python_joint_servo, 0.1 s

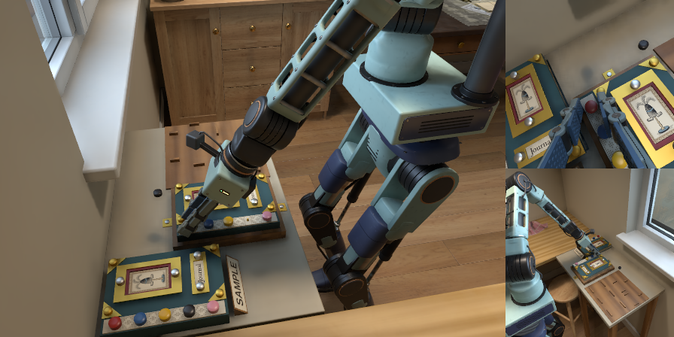R joints -65 51 -36 116 145 -2 -84, 525 201 63, 52 -16 -84, -29 -96 0, 27. Torso joints 406. Base. Camera 508 730 632, -16 -75 -65, -98 20 0
arm.servo_j([-1.135, 0.885, -0.628, 2.027, 2.528, -0.042, -1.462])
arm.gripper.move(0.027)
torso.move(0.406)
base.move(0.000, 0.000, 0.000)

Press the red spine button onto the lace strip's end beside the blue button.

arm.servo_j([-1.131, 0.881, -0.623, 2.027, 2.525, -0.046, -1.464])
arm.gripper.move(0.033)
